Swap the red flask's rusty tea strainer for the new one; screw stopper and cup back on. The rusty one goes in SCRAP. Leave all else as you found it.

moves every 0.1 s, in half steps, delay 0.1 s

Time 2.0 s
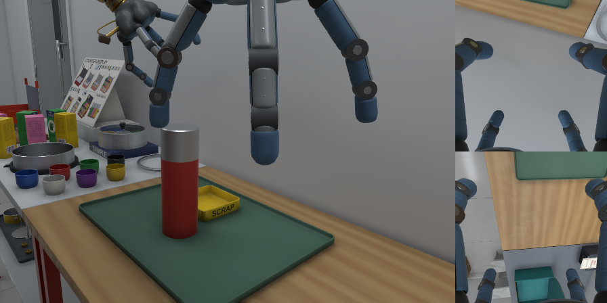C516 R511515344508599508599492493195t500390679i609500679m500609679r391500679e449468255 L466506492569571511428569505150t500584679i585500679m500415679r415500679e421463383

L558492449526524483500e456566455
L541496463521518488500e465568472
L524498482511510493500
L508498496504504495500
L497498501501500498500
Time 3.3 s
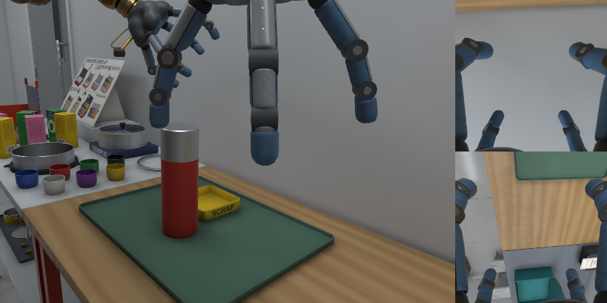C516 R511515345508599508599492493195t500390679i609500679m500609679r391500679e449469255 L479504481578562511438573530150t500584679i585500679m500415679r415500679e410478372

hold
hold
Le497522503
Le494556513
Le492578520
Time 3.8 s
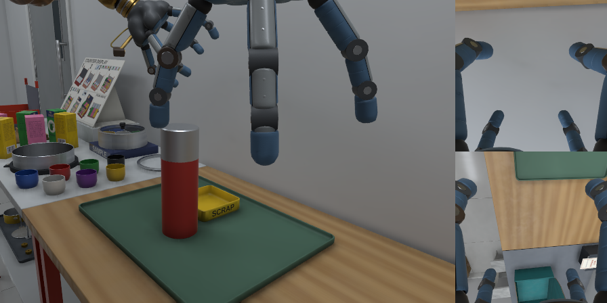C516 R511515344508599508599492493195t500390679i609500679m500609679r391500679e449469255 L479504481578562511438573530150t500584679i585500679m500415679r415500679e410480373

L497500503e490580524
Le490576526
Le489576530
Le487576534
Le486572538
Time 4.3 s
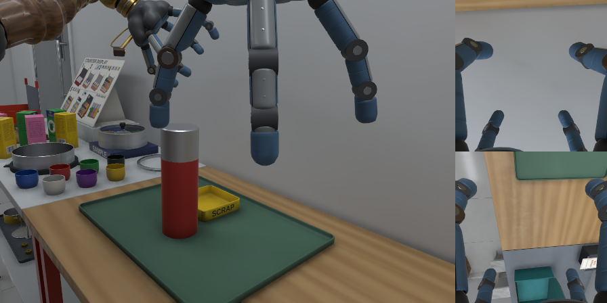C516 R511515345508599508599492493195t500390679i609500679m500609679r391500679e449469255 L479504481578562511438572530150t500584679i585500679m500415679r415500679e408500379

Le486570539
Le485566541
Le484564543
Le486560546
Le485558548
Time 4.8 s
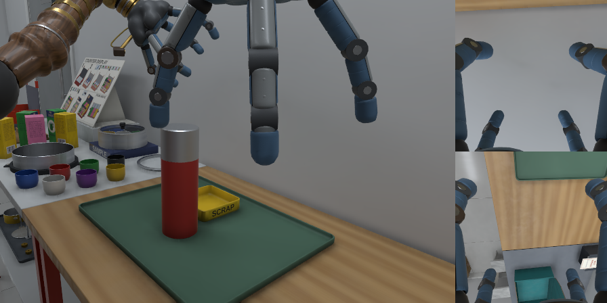C516 R511515345508599508599492493195t500390679i609500679m500609679r391500679e449468255 L479504481578562512438572530150t500584679i585500679m500415679r415500679e404519390

Le484554550
Le483550549
Le482546551
Le482544551
Le484540552
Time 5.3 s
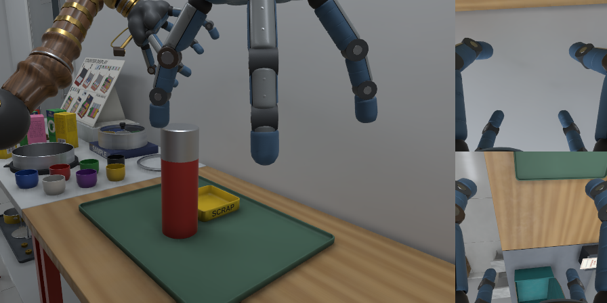C516 R511515345508599508599492493195t500390679i609500679m500609679r391500679e449468255 L479504481578562512438572530150t500584679i585500679m500415679r415500679e399533404

Le484538552
Le484534550
Le484532550
Le484528550
Le485526548
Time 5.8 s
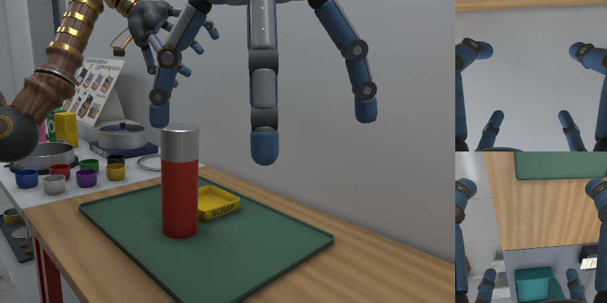C516 R511515345508599508599492493195t500390679i609500679m500609679r391500679e448469255 L479504481578562511438572530150t500584679i585500679m500415679r415500679e395543418

Le485524548
Le486522546
Le486518546
Le484516543
Le487514542
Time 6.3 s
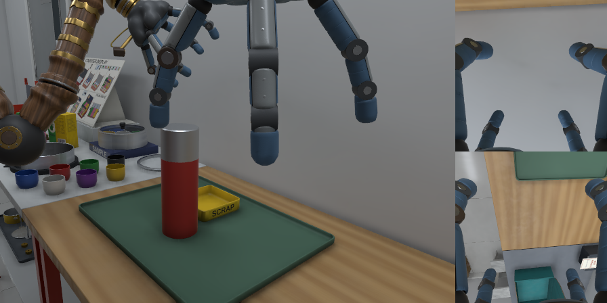C516 R511515345508599508599492493195t500390679i609500679m500609679r391500679e448469255 L479504481578562511438572530150t500584679i585500679m500415679r415500679e391549431

Le487514542
Le487512540
Le487510540
Le488508538
Le489508536
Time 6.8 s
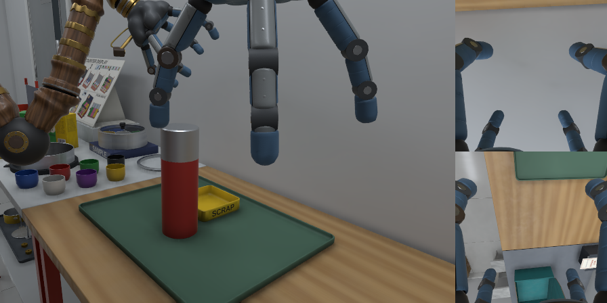C516 R511515345508599508599492493195t500390679i609500679m500609679r391500679e448469255 L479504481578562511438573530150t500584679i585500679m500415679r415500679e387552442

Le489508536
hold
hold
hold
R491506510508494500500t500502500i499500500m500499500r501500500 L500498481508514500500t500496500i499500500m500501500r501500500
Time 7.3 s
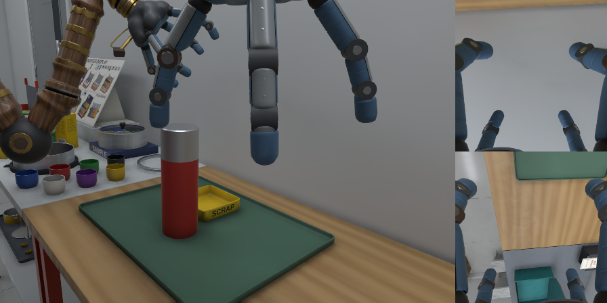C516 R511515345508599508599492493195t500390679i609500679m500609679r391500679e448469255 L479504481578562511438573530150t500584679i585500679m500415679r415500679e385554449

R483516520516488501500t500507500i493500500m500493500r507500500 L501500458516528503500t500490500i494500500m500506500r506500500
R476526528527480502500t500512500i488500500m500488500r512500500 L503502438524540505500t500487500i489500500m500511500r511500500
R472532535533476502500t500511500i489500500m500489500r511500500 L502502425527552506500i489500500m500511500r511500500
R468536540538474499500t500508500i489500500m500489500r511500500 L499504422532556506500i489500500m500511500r511500500
R470534541539476497500t500505500i490500500m500490500r510500500 L496504425532556504500t500498500i489500500m500512500r512500500
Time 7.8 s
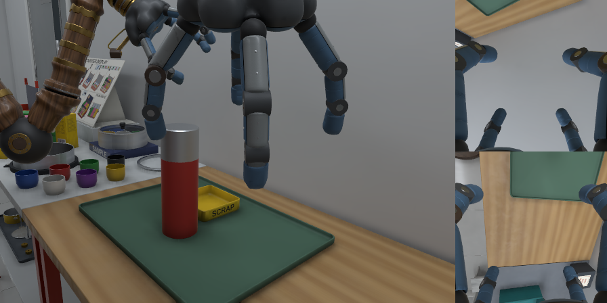C516 R507521351504596526600494506177t500402679i598500679m500598679r402500679e443482253 L480505468577564499449563558129t500572679i576500679m500424679r424500679e385553449

R474528536532480498500t500504500i496500500m500496500r504500500 L492504439529548503500t500497500i488500500m500512500r512500500
R478524529526484498500t500506500i496500500m500496500r504500500e468562502 L491502455523540501500t500492500i495500500m500505500r505500500e503496518
R480522525524486497500t500499500i495500500m500495500r505500500 L493502462519534500500t500495500i495500500m500504500r504500500e499498542
R478524529526484496500t500509502i478500501m500478501r522500501 L492504460523538499500t500495500e498496560
R475530534532482493500t500501500i499500500m500499500r501500500 L488506452527546500500i496500499m500504499r504500499e500492567
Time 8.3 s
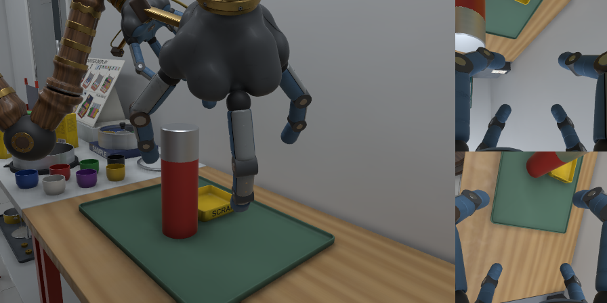C516 R501528361499584554597487522160t500409679i589500679m500589679r411500679e433502252 L479506451572568484480542588110t500565679i564500679m500436679r436500679e386553454

R472536537537480490500t500508500i493500500m500493500r507500500 L485508449532552499500i499500500m500501500r501500500e502486568
R471538539539480489500t500498499i511500499m500511499r489500499 L485510449534556498500t500497500i495500499m500505499r505500499e503484564
R470540541541482490500t500498499 L483510453535558496500t500498500i501500500m500499500r499500500e507480559
R470540543542484488500 L482510457535558496500i501500500m500499500r499500500e510478555
R468540542540484485500 L481510460535556496500e513474552
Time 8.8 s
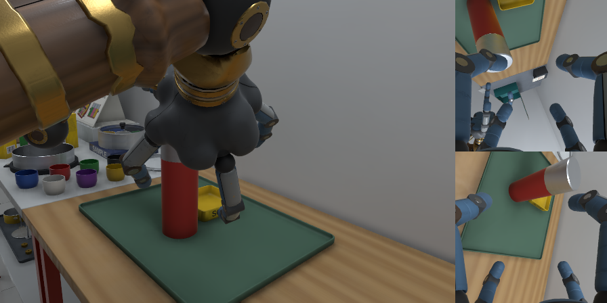C516 R494538372493562578590469532154t500412680i586500679m500586679r414500679e417527259 L476509437563574474526511596102t500562679i560500679m500440679r440500679e386549471

R468540542541486483500 L480510464535556496500m500499500r499500500e514472548
R470540543541488483500 L480508469535558494500e516470549
R470540543541490483500 L482508471535558494500e518458564
R470540543539492483500 L481510475533556496500e517444585
R469540545539494483500 L481510481533556496500e518430598
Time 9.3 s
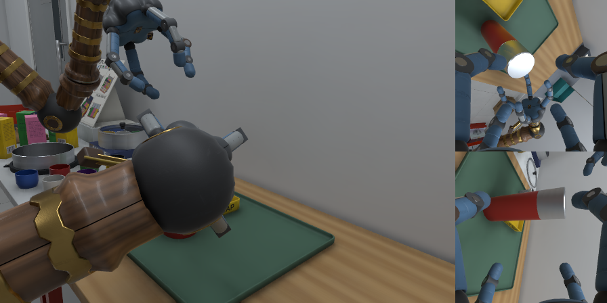C516 R486548384489528596579444525158t500411679i589500679m500589679r411500679e399551278 L471513427551581471572479566104t500562679i562500679m500438679r438500679e390541485

R473534540536494484500 L481508486528550496500e516424591
R478526529527496487500 L487504489520538498500e511434571
R486516517515498492500 L491502495513524500500e508454547
R491506508 L494500498504512499500e502480521
R496500501500500500500
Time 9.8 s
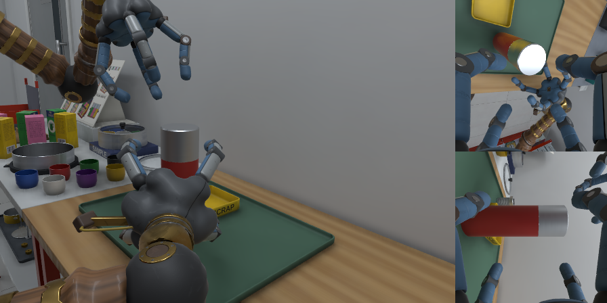C516 R480555393487500599570429509158t500411679i589500679m500589679r411500679e388562296 L467516423542587473590465527104t500562679i562500679m500438679r438500679e394524506

hold
hold
hold
hold
R496498501 L499498497
R493498502
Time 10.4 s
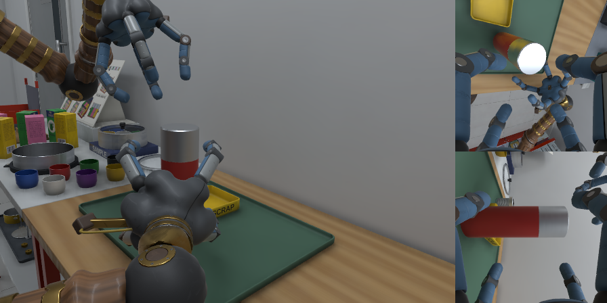C516 R480556393487500599570429509158t500411679i589500679m500589679r411500679e388562297 L467515423542586472590465525104t500562679i562500679m500438679r438500679e394524507

hold
hold
R498498499
R497498501
R499502516 L500500500506506502500e510474516
R501506538 L505504497511512504500e521446532
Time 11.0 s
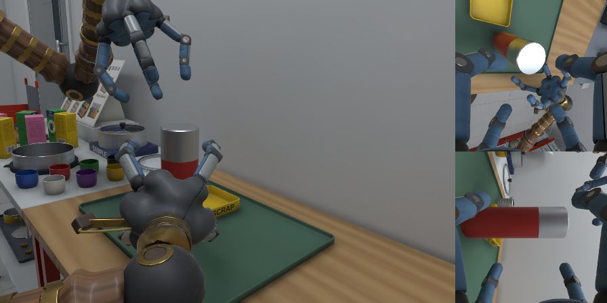C516 R480556394487500599570429509158t500411679i589500679m500589679r411500679e388562297 L467516422541587472590465525104t500562679i562500679m500438679r438500679e394524506

R503508558 L511506497515520505500e529420541
R506512569 L514510496518526508500e535402542
R500512573 L516510497520530508500e537390537
R493514575 L516510497520530508500e536392526
R489516574 L514510496520530510500e536416507
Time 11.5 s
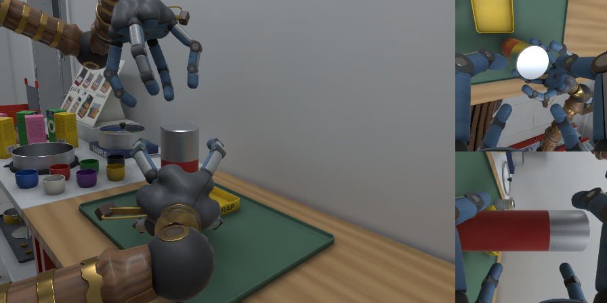C516 R481559411486500599570429510158t500411679i589500679m500589679r411500679e393563301 L471519421530593480595469498104t500562679i562500679m500438679r438500679e402501516

R488516572 L514510494520530510500
R489514568 L516510495517532512500
R491510562 L516510495515532513500
R490508551e519498512 L516510495515532513500e534442479
R492504539 L515512492515532511500e534432479
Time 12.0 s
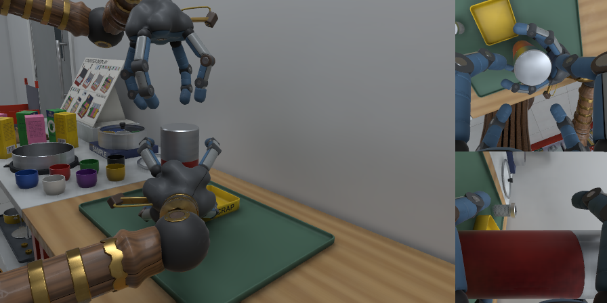C516 R478563430487500599570429509158t500411679i589500679m500589679r411500679e396563309 L475522420514598490592483465104t500562679i562500679m500438679r438500679e412485513

R493500521 L517510493515530513500e532452470
R496498507 L514510494512530514500e532458466
L512508495509524511500e525458472
L507504498506518506500e516468482
L502502501503510503500
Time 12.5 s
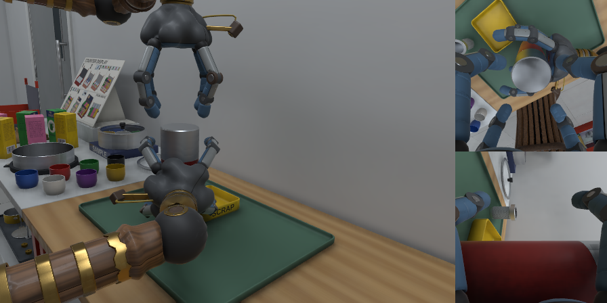C516 R478564434487500599570429509158t500411679i589500679m500589679r411500679e397563310 L479526419501600500580499440104t500562679i562500679m500438679r438500679e421470506

hold
hold
hold
R496500501t500504500i498500500m500498500r502500500 L498506499500502500500t500498500i498500500m500502500r502500500
R496502499501500498500t500510500i493500500m500493500r507500500 L498516499500504500500t500495500i495500500m500505500r505500500
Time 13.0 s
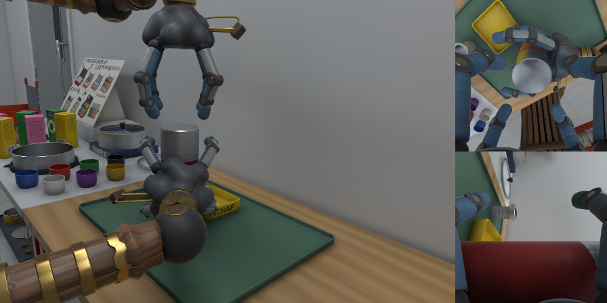C516 R478564434487500599570429509158t500411679i589500679m500589679r411500679e397563310 L479526419500600500578500438104t500562679i562500679m500438679r438500679e422468504

Rt500513500i489500500m500489500r511500500 L497520501500506500500
R497500501i489500500m500489500r511500500 L497520501499506497500t500495500i495500500m500505500r505500500
R497502501i489500500m500489500r511500500 L498520499499504497500e497508503
R496504501t500503500i488500500m500488500r512500500 L498520499500504500500t500491498i487500497m500512497r512500497
R496504499t500503500i488500500m500488500r512500500 L497518501500506500500t500498500i497500500m500503500r503500500
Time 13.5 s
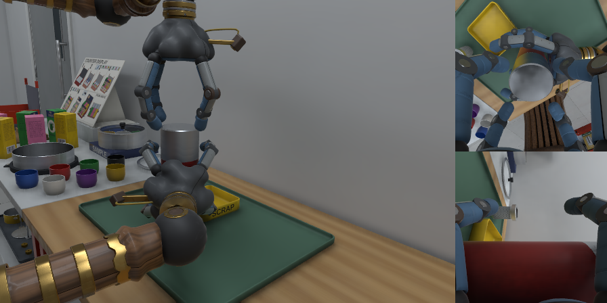C516 R478564434487500599570429509131t500424679i575500679m500575679r425500679e397563310 L480532419500600500575500434092t500555679i556500679m500444679r444500679e421471505

R498504499t500506500i488500500m500488500r512500500 L496520501500506500500t500501500i501500500m500500501r500500501
R498504499t500509500i488500500m500488500r512500500 L497518501500506500500
Rt500512500i488500500m500488500r512500500 L498518499501506498500
R497500501t500512500i488500500m500488500r512500500 L498518499499504497500
R497500501t500512500i487500500m500487500r513500500 L498518499498504499500
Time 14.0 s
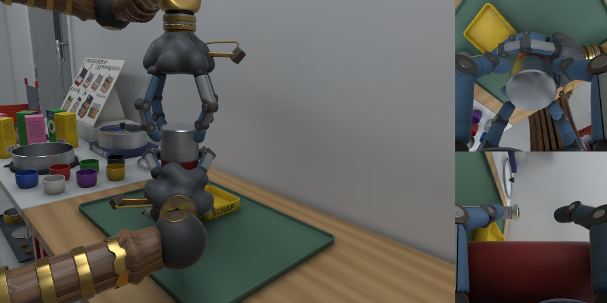C516 R478566434487500599570429509102t500436679i557500679m500557679r443500679e397564310 L480538419500600500571500430089t500555679i554500678m500446679r446500679e421473505

Rt500512500i487500500m500487500r513500500 L497510501
Rt500512500i487500500m500487500r513500500
R496498499t500512500i487500500m500487500r513500500
Rt500512500i487500500m500487500r513500500
Rt500512500i487500500m500500499r513500500
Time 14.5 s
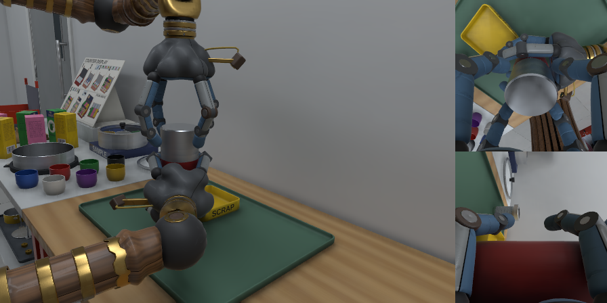C516 R478566434487500599570429509065t500455679i539500679m500539679r461500679e397564310 L480540419500600500570500429089t500555679i555500678m500446679r446500679e420475505

Rt500512500i500500499m500503499r499500499
Rt500512500
Rt500503498i490501496m500491497r510499496
Rt500510494i474500490m500474490r528499489
Rt500517488i462500480m500461480r541500478
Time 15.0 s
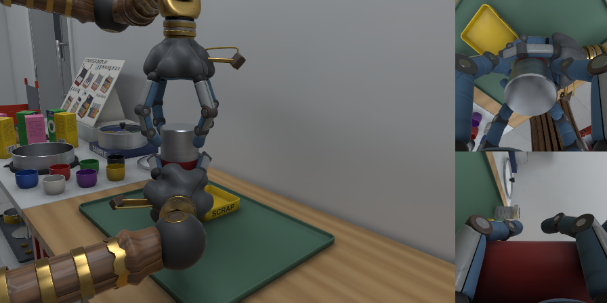C516 R478566434487500599570429509048t500469678i531500678m499536678r468501678e396564311 L480539419500600500570500429089t500555679i555500678m500446679r446500679e420475505

Rt500521488i466501480m500466481r537500478 Lt500498501i498500501m500504500r504500500
R496502501i474504485m502479489r524497486 L496500501t500492501i493500501m500509500r509500500
R496504501i480506490m505486494r515494493 L496500501502498501500t500488500i489500500m500513499r513500499
Ri482507491m505487495r515493494 Lt500487500i487500500m500511500r511500500
Rm505486494r516492493 Lt500494500i494500500m500501500r501500500
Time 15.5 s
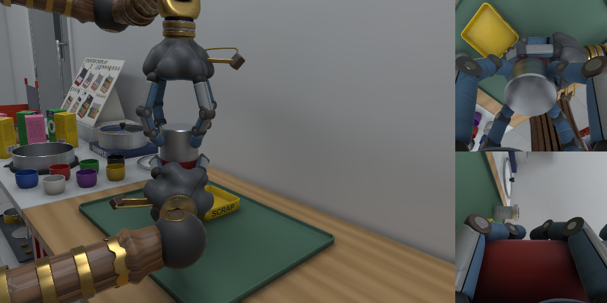C516 R478566434487500599569428509022t500476672i516496669m496518669r486504669e397564310 L479540419500600500571500430073t500546679i547500679m500454679r454500679e421475505

L497500501501488498500t500494498i493500498m500509497r508500497
Ri481508490m506485493r517490491 L497500501501472498500t500485493i479500491m500524490r523500490
R498504499 L497500501500452500500t500477489i467499484m499536483r535501484e501504498
L497498501500436500500i468497485m496534484r533503485
Rt499515492i482509491m506486494r517489492 L497496501500420500500t500476489i465495484m494537483r534505484
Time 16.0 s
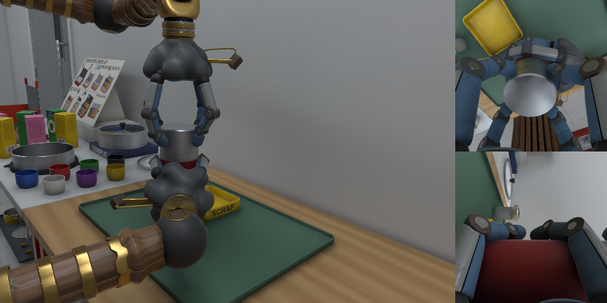C516 R478566434486500599569428510023t500476672i516496669m496518669r485504670e397563310 L479540419500600501587500451068t500543679i545503679m504455678r457497678e421476504

L497496501500408500500t500474488i463494482m493539481r536505482
Rt499516491m507486494r516488492 L498496499500404500500r537505482e499514496
Rt499516492i481509491r517487491 L498496499501406498500
L498496499501406498500
L496496499501404498500e500518494
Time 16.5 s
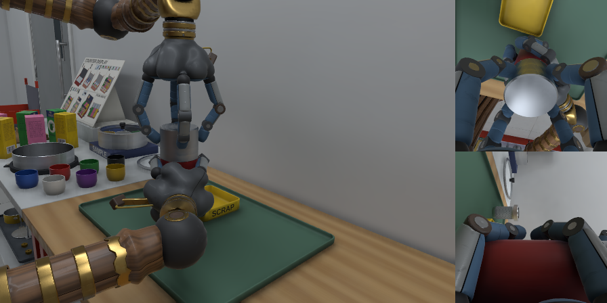C516 R478566434487500599569428509023t500476672i516496670m496518669r485503670e397563310 L480540419500600501594500534068t500543679i544501678m501456678r456499678e420480504

Rt499516491i480510489m508486494r517486491 L498496499501406498500
L498496499501406498500
L498496499500406500500e497518495
Rt499516491i481511490m509486494r517485491 L498496499500406500500i465495483
L498496499501406498500
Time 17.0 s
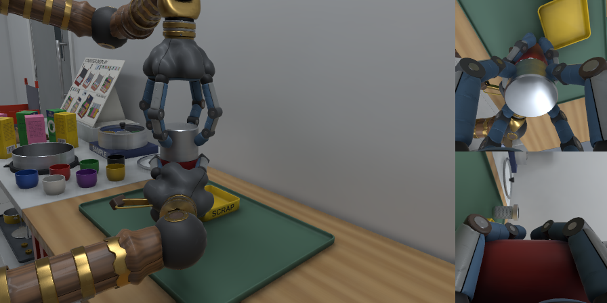C516 R478566433487500599569428509023t500476672i516497669m496519670r485502670e397564310 L480540419500600500532500595068t500543679i544501678m500456678r456499678e419486502

L498496499501406498500e499520491
Rt499516491i481511490r517484491 L498496499501406498500
L498496499500406500500
L498496499500404500500e500522487
Rt499516491i481512490m511486493r517483490 L497496501501402498500
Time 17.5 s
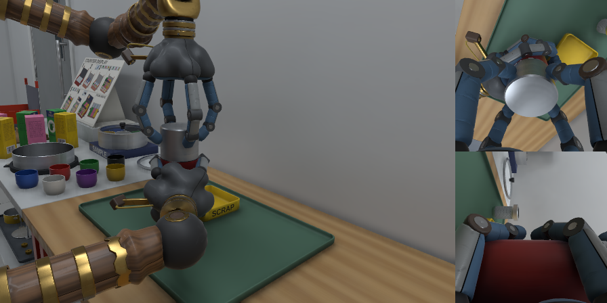C516 R478566433487500599569428509023t500476672i516497669m496519670r484502671e397563310 L479540419500600500445500584068t500543678i543500678m500456678r456500679e418493500

Rt499516491 L498496499501402498500
Rt499516491m511486494 L498496499500402500500e499526483
Rt499517491r517483491 L498496499500402500500
Rt499517491i481512490r516482491 L497496501501400498500
Rt499517491i481513490m512486494 L497496501501400498500e495528482
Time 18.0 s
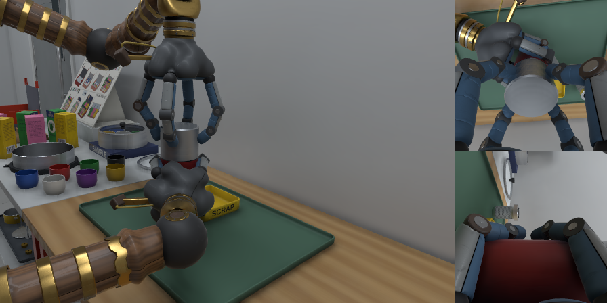C516 R478566434487500599569428509023t500476672i516497669m496519670r484501671e397563310 L479539419500600500400500505068t500543678i543500678m499455678r455500679e418500496

Rt498517491m512486493r517482490 L497496501501402498500
Rt498517491r517482490 L497496501501404498500e496528480
Rt498517490 L498496499501404498500e498518487
Rt498517491 L497496501501404498500e499506496
Rt498517491m513487494 L497496501501406498500e500500500
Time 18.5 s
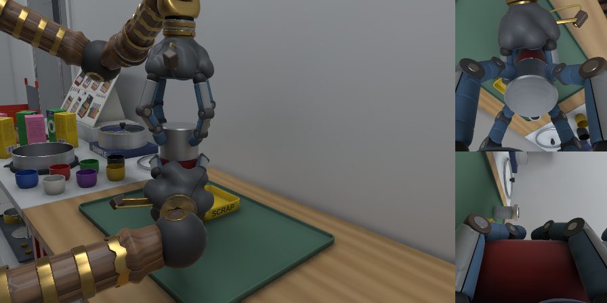C516 R478566434487500599569428509023t500476671i516498670m496519670r484501671e397563310 L480539419500600501437500423068t500543678i543500678m499455679r455500679e416508491

Rt498517491i481513490 L497496501501406498500i465495483r539502480e502498501
Rt498517490 L497496501501406498500e501496503
Rt498517490 L497496501501406498500e501496503
Rt498517490 L497496501501428498500e500498500
Rt498517490m514487494 L496496501501466498500
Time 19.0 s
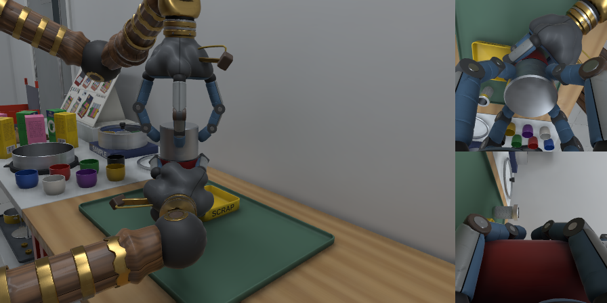C516 R478566434487500599569428509023t500477671i516498670m497519670r484501671e397564310 L480539419500600500519500402068t500543678i543499678m499455679r456500679e416508491

Rt498517490
Rt498517490i481514489
Rt498517491
Rt498517491i481514490 Lt500487495i482498493m499521492r521501492e503490505
Rt498517491m514486494 Lt500499500i499500500m500501500r501500500e505482510
Rt498517490i482514491 L497498501501502498500t500501500i501500500m500499500r499500500e505480512
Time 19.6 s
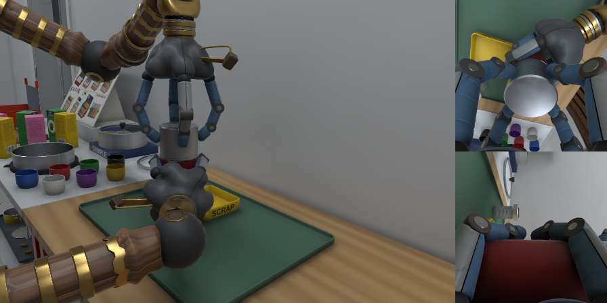C516 R478566434487500599568428509023t500476671i516498669m497519670r484501671e396564311 L480539419500600500528500404068t500543678i543500678m499455679r455500679e416508491

Rt498517490i481514490 Lt500501500i501500500m500499500r499500500e505482512
Rt498517490m515485493 L497498501500524500500t500502500i501500500m500499500r499500500
Rt498517490 L497498501500564500500t500502500i502500500m500498500r498500500e506472514
Rt498517490i481515489 L497498501500590500500t500507500i507500500m500493500r493500500
Rt498517490 L497498501500596500500t500508500i508501500r494500500e505468516
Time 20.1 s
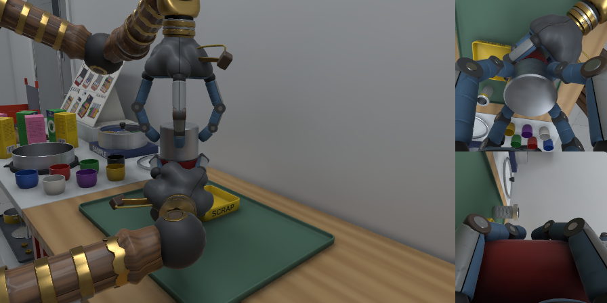C516 R478566434488500599569428509024t500477671i516498670m497520671r484501671e397564310 L480539419500600501505501400075t500547679i547499679m499452679r453500679e417502495

Rt498517490 L497498501500596500500t500505500i505500500m501496500r496500500
Rt497517490i481515490 L498498499499594502500e504472514
Rt497517490m516485492 L498500499499594502500
Rt497517490r517482491 L497498501500596500500e505470512
Rt497517490 L497498501500596500500
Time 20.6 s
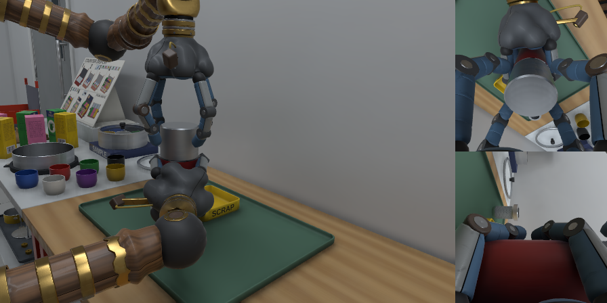C516 R478566434487500599569428509024t500477671i516498670m497520671r484501671e397564310 L479539419500600501424501435087t500553679i553500679m500447679r447500679e419494499

Rt497517491 L497498501500596500500
Rt497517490m516486493 L499498502499596502500e504474508
Rt497517490r518482489 L499498502499596502500
Rt497517490 L498498499500594500500e505474506
Rt497517490i481516489 L498498499500594500500
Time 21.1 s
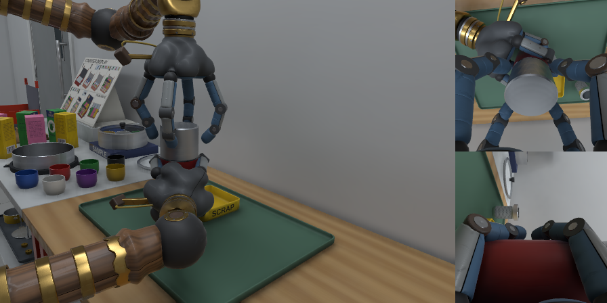C516 R478566434487500599569428509023t500477671i516498670m497519670r483501671e397563310 L480539419500600500402500522087t500553679i553500679m500447679r447500679e419487502

Rt497517490r517482490 L497498501500596500500
Rt497517491r517482491 L497500501500596500500e502478507
Rt497517491 L497500501502596501500
Rt497517491 L498498499502596501500
Rt497517490m517485493r518481490 L498498499500596500500e504480501
